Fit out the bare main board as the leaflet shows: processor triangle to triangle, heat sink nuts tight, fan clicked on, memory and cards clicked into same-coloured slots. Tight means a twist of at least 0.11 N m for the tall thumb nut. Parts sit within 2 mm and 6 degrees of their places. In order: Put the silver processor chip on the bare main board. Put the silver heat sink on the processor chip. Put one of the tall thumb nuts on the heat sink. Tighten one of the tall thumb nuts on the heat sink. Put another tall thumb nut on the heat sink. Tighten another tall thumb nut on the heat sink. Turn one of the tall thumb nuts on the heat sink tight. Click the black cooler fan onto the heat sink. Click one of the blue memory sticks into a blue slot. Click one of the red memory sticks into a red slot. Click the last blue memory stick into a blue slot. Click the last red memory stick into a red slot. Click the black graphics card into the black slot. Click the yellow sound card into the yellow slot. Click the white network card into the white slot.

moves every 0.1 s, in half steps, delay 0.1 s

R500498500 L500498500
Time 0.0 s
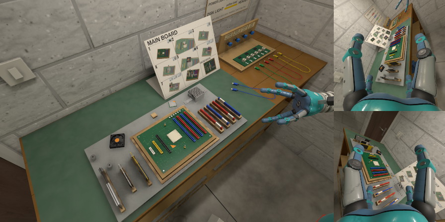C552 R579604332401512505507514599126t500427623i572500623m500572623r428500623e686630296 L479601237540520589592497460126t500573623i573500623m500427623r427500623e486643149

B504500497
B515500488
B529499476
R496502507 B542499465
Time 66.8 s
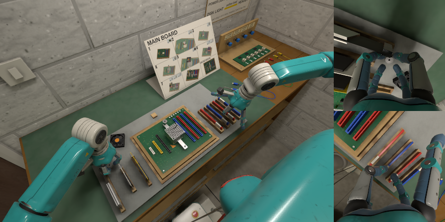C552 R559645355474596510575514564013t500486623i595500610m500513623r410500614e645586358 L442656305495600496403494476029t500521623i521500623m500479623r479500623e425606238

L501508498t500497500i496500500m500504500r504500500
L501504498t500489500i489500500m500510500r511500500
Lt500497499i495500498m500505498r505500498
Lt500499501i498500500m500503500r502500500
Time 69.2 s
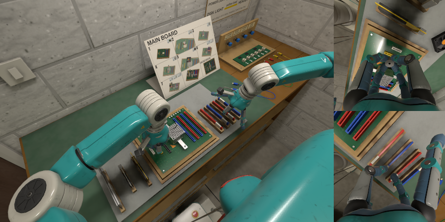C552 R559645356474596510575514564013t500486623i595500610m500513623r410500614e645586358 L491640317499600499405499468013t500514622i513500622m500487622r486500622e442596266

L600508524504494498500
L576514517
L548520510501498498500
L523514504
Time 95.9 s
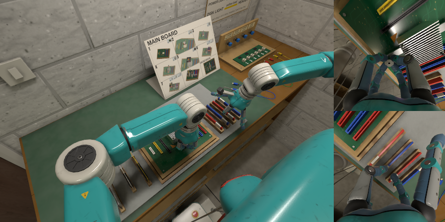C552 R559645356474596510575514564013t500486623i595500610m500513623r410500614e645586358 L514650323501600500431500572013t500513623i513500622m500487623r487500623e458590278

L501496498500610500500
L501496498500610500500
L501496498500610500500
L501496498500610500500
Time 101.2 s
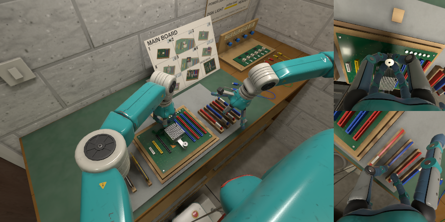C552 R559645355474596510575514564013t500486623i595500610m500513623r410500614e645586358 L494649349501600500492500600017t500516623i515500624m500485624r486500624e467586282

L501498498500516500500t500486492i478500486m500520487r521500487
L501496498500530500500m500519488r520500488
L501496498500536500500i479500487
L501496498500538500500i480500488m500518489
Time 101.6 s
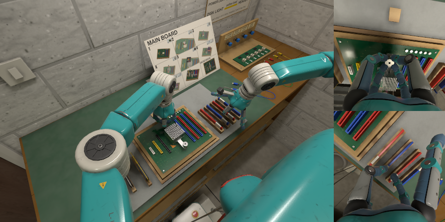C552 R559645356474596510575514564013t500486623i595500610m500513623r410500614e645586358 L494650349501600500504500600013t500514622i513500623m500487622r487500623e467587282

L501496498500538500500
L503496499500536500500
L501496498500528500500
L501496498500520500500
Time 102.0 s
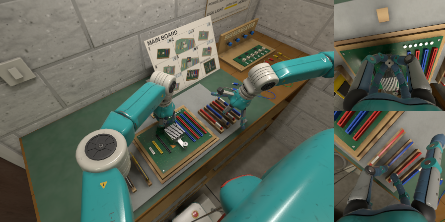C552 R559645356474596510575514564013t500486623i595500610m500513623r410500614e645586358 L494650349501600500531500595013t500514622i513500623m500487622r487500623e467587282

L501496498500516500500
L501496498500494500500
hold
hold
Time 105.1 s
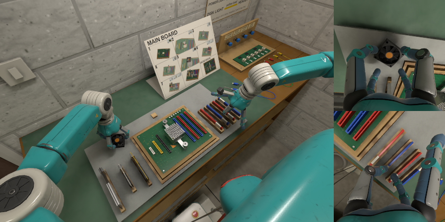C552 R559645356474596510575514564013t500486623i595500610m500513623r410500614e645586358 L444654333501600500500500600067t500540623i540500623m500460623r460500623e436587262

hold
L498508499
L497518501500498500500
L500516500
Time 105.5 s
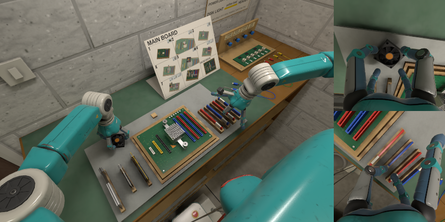C552 R559645356474596510575514564013t500486623i595500610m500513623r410500614e645586358 L444656333501600500500500600067t500540623i540500623m500460623r460500623e436588262

L500510500
L501512498
L501516498
L501512498
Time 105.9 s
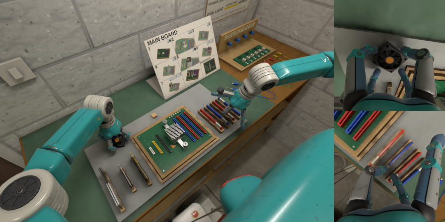C552 R559645355474596510575514564013t500486623i595500610m500513623r410500614e645586358 L443659333501600500499500600067t500540623i540500623m500460623r460500623e437590262

L503508499t500496500i496500500m500504500r504500500
Lt500489500i489500500m500511500r511500500
L501500498t500492499i488500498m500512498r512500498
Lt500498500i498500500m500502500r502500500
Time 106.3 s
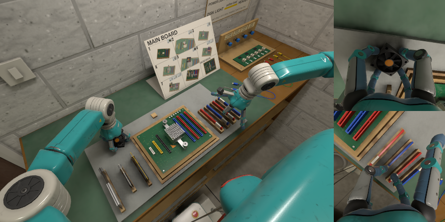C552 R559645356474596510575514564013t500486623i595500610m500513623r410500614e645586358 L444661333501600500499500600056t500534623i535500623m500465623r465500623e437591262

Lt500491498i488500497m500513497r511500497
Lt500479493i471500489m500529489r528500490
Lt500469485i459500477m500542477r541500478
L500490500t500469485i458500477m500542476r541500477
L500482500i459500477
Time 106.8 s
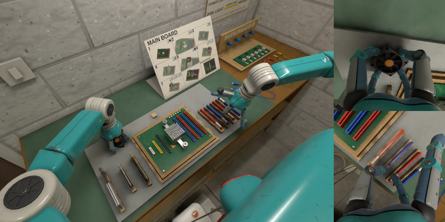C552 R559645356474596510575514564013t500486623i595500610m500513623r410500614e645586358 L444661333501600500499500600053t500533623i534500623m500466623r467500623e437591262

L501472498
L504464498
L510446499500504500500
L523434500500510500500
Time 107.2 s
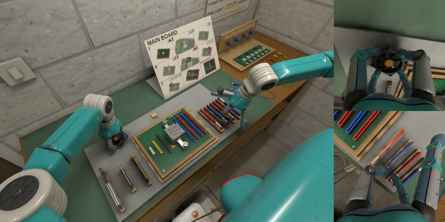C552 R559645356474596510575514564013t500486623i595500610m500513623r410500614e645586358 L444657333501600500499500600052t500532623i533500623m500466623r467500623e436589262

L555442502500524500500
L584460503500536500500
L596472506500542500500
L597478504500542500500
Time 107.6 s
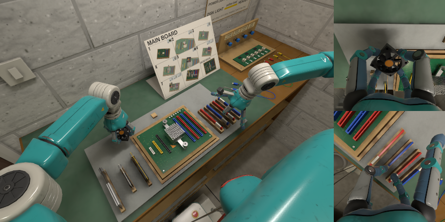C552 R559645355474596510575514564013t500486623i595500610m500513623r410500614e645586358 L455645333501600500516500599052t500532623i533500623m500466623r467500623e437582263

L597480504500542500500
L597484504500544500500
L597486504501544498500
L597490504501542498500
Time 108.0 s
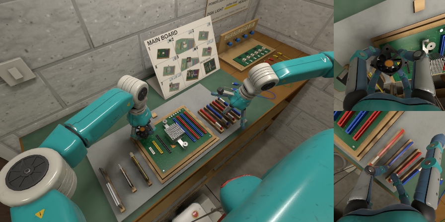C552 R559645356474596510575514564013t500486623i595500610m500513623r410500614e645586358 L476642335500600500547500588052t500532623i533500623m500466623r467500623e444580270

L596490506500542500500
L593492504500540500500
L575494503500532500500
L552494503500522500500
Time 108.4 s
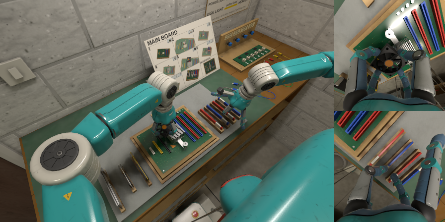C552 R559645356474596510575514564013t500486623i595500610m500513623r410500614e645586358 L497640336500600500572500569052t500532623i533500623m500466623r467500623e455580277

L528496500501512498500
hold
L499498497500500500500
hold
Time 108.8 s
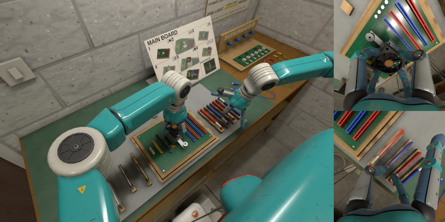C552 R559645356474596510575514564013t500486623i595500610m500513623r410500614e645586358 L504640336501600500579499561052t500532623i533500623m500466623r467500623e459580279

L501498498500502500500
L503502499500510500500
L504506498500516500500
L502508497500512500500
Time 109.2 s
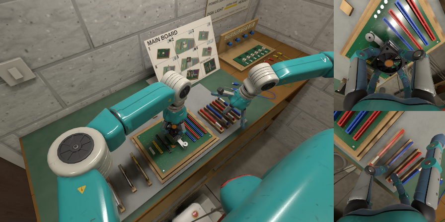C552 R559645356474596510575514564013t500486623i595500610m500513623r410500614e645586358 L504640336501600500581499558052t500532623i533500623m500466623r467500623e459580279

L501506498
L501506498
L501508498
L501506498
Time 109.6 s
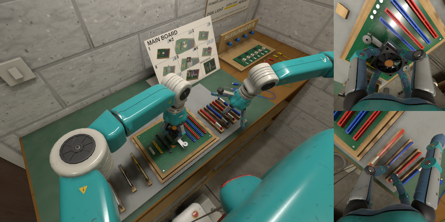C552 R559645356474596510575514564013t500486623i595500610m500513623r410500614e645586358 L504642336501600500584499554052t500532623i533500623m500466623r467500623e459581279

L501504498
L500502500
hold
hold
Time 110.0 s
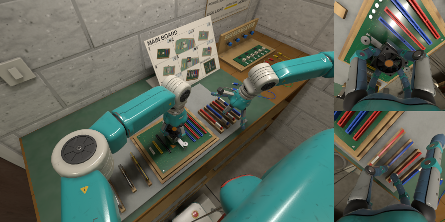C552 R559645356474596510575514564013t500486623i595500610m500513623r410500614e645586358 L504644336501600500584499554052t500532623i533500623m500466623r467500623e459582279

L501504498
L501510498
L501514498
L501518498499500502500
L501522498
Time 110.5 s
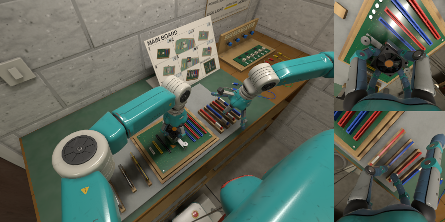C552 R559645355474596510575514564013t500486623i595500610m500513623r410500614e645586358 L504644336501600500584499554052t500532623i533500622m500466623r467500622e460582279

L499524497
L499524497
hold
L499516497
L499508497
L499500497
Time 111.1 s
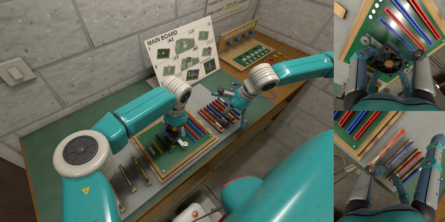C552 R559645355474596510575514564013t500486623i595500610m500513623r410500614e645586358 L504645336500600500584500554052t500532623i533500622m500466622r468500622e460582280

L499494497500500500500
L499494497
hold
hold
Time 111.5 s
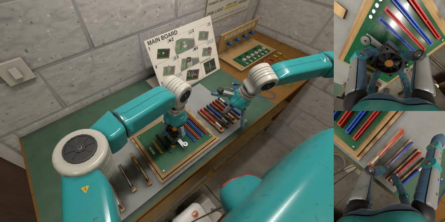C552 R559645356474596510575514564013t500486623i595500610m500513623r410500614e645586358 L504644336500600500584500554052t500532623i533500622m500467623r468500622e460582279

R501508494 L499492497t500484495i477500492m500523492r523500492
R502522492 Lt500499500i499500500m500501500r501500500
R502536492 L501490498t500501500i501500500m500499500r499500500
R502544497500502500500 L501490498t500502500i502500500m500498500r498500500
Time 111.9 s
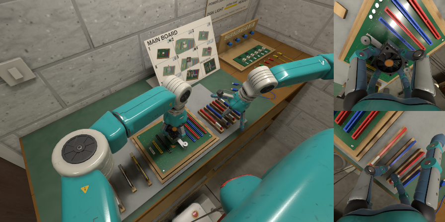C552 R559648355474596510575514564013t500486623i595500610m500513623r410500614e645587358 L504644336500600500584500554055t500534623i535500623m500465623r466500623e460582279

R501538498 L500482500t500503500i503500500m500497500r497500500
R501526498 L499474497500498500500t500495499i493500499m500507499r507500499
R501514498 L491462488503488499500t500483495i476500493m500524493r523500493
R501508498t500504500i502500498m500497500r494500495 L481454477507476497500t500473489i464500483m500536483r536500483
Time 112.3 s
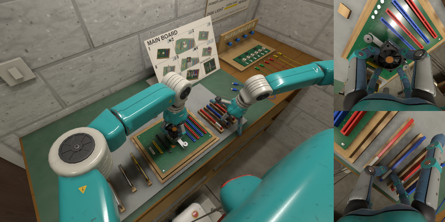C552 R559656354474596510576514563013t500486623i595500610m500513623r410500614e645592358 L504640336500600500583500556053t500533623i534500623m500467623r467500622e459580279

R499504497t500505500m500496500 L463464464512456495500t500473487i464500480m500536480r535500480
Rt500505500m500496500 L452482451516440493500t500504505i507500506m500493506r493500506
R501498498t500505500m500495500r497500497 L448492446517434491500t500511509i515500512m500486512r485500512
Rt500505500i502500498m500500499 L448494446517432491500t500507506i507500507m500494506r493500507
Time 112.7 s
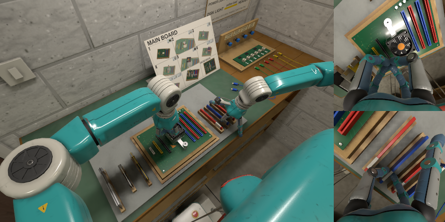C552 R559657354474596510576514563006t500491624i594500610m500511624r405500610e644593358 L495634328503599511558490581013t500515619i511500617m500489617r489500617e446576271

Rt500506496i501500499m500490494r500500499 L448494446515432490500t500489495i484500492m500516492r516500492
Rt500515489i499500501m500477484r501500501 L449494444513432489500t500501501i503500501m500496501r496500501
R500490500t500523481i497500503m500467472r503500502 L448494446511430490500i508500504r492500504
R501480498t500525480i495500504m500465469r504500503 L448496446509430489500
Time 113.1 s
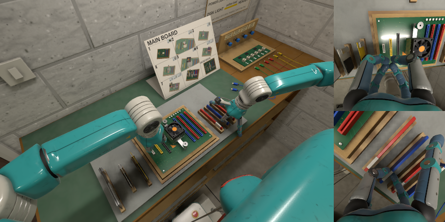C552 R559657354474596510576514563004t500493623i593500611m500510623r407500612e645593358 L484633316501597523510477597015t500516621i512500619m500488619r488500619e432576257

R503466499i494500504m500469472r505500504 L448496446506432485500
R498458496i495500504m500469473r506500504 L447498445505432484500m500498501
R479458488i494500504 L447500445502432480500
R459464478i494500504r504500503 L448502446501434479500i501500500r499500500
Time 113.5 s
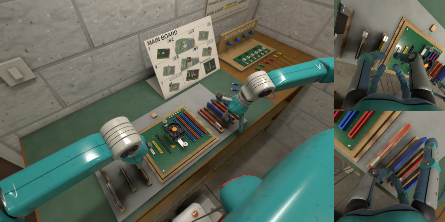C552 R559650354474596510576514563000t500494622i587500616m500506621r414500616e645590358 L472633305499596528458474587029t500521623i520500623m500479623r480500623e422577241

R437476465503500499500i497500502r505500503 L447502448500434477500
R422488456i498500501 L447502448498434476500
R415494452504500500500r502500501 L447504448496436475500
R415498452i498500501r502500501 L449506449497436473500e491494413
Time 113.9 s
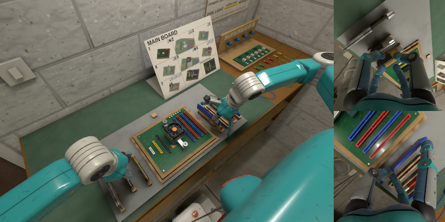C552 R544646346474596511576513564000t500494622i583500619m500506621r419500620e630595364 L460634294502596527418486556029t500521623i521500623m500479623r479500623e416578223

R416500453503500502500i498500501r502500501 L451514453496440475500e496492421
R420502455503500502500 L459524459498450480500
R434502463t500524480i497500501 L474536473498470487500
R454502472502498501500 L491538488499488495500
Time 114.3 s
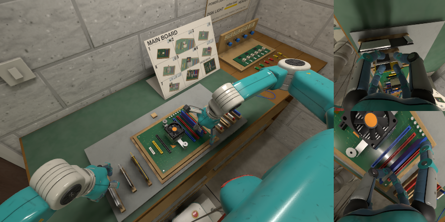C552 R526647337473595514576512564000t500494622i581500620m500506621r420500620e606602366 L450639284508596528402503518029t500521623i521500623m500479623r479500623e415577206

R478500487i497500501m500470474r501500500 L500524496
Ri496500502
R501496498r502500501 L501498498
Ri498500501r503500501
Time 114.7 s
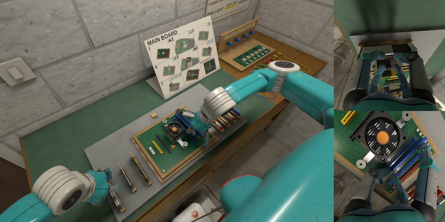C552 R522647334473595514575512565000t500494622i577500621m500506621r422500621e598604365 L450643284508596527401504516029t500521623i521500623m500479623r479500623e415580204

hold
R497500498
R491502495501502503500
R493502496
hold
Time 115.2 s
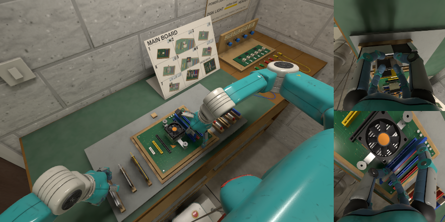C552 R521648334472595514576512564000t500494622i575500622m500506621r425500622e597604364 L450643283508596527401504516029t500521623i521500623m500479623r479500623e415580204

R501500498
R501502498
R501504498
R503504499
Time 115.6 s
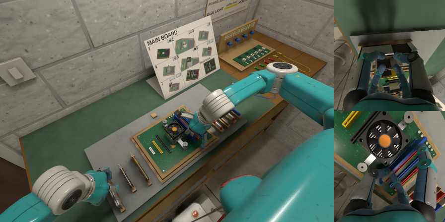C552 R520649334472595514576513564000t500494622i575500622m500506621r425500622e597605364 L450643283508596527401504516029t500521623i521500623m500479623r479500623e415580204

R503504499
R500504500
hold
R501498498
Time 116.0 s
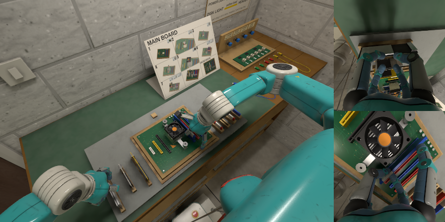C552 R520650334472595514576513564000t500494622i575500622m500506621r425500622e597606364 L450643283508596527401504516029t500521623i521500623m500479623r479500623e415580204

hold
hold
R500498500491500495500
R500498500486500489500
R499500502484500488500
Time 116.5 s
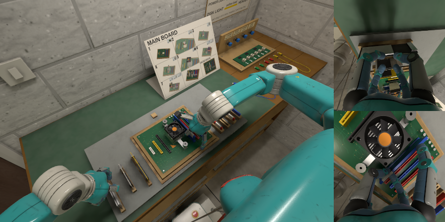C552 R520650334474596512576513564000t500494622i575500622m500506621r425500622e597606364 L450643283508596527401504516029t500521623i521500623m500479623r479500623e415580204

R500504500486500489500
R500506500491500492500
R500512500494500494500
R501516498494500494500
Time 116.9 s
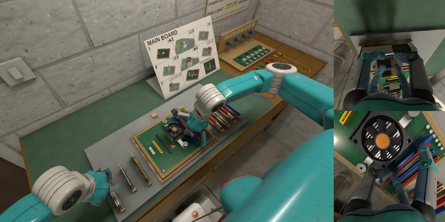C552 R520651334481598503577513562000t500494622i577500621m500506621r425500622e596605364 L450643283508596527401504516029t500521623i521500623m500479623r479500623e415580204

R503520499494500494500
R503524499492500493500
R502524501
hold
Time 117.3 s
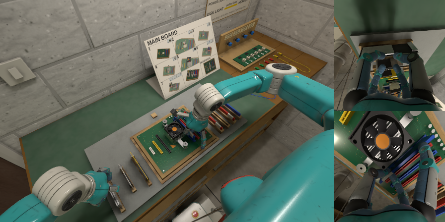C552 R520651334482598501577514562000t500494622i578500620m500506620r425500622e595605364 L450643283508596528401504516029t500521623i521500623m500479623r479500623e415580204

hold
R503516499496500495500
R503506499498500499500
R503498499502500501500
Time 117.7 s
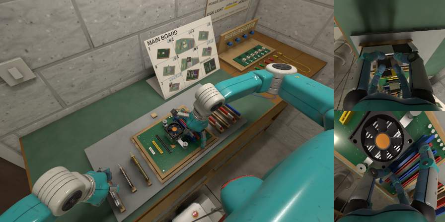C552 R520651334481598502577514563000t500494622i578500621m500506620r425500622e595605364 L450643283508596527401504516029t500521623i521500623m500479623r479500623e415580204

R503492499503500502500
R501492498503500502500
hold
Rt500524481m500469473
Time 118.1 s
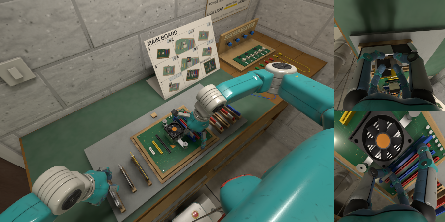C552 R520651334479598504576513563000t500493622i576500622m500506620r425500622e596605364 L449643284508596527401504516029t500521623i521500623m500479623r479500623e415580204

hold
Rt500519487m500475481
R501492498t500507496m500491495
Rt500499500m500501500
R501490498t500498500m500502500
R501490498t500498499m500502499
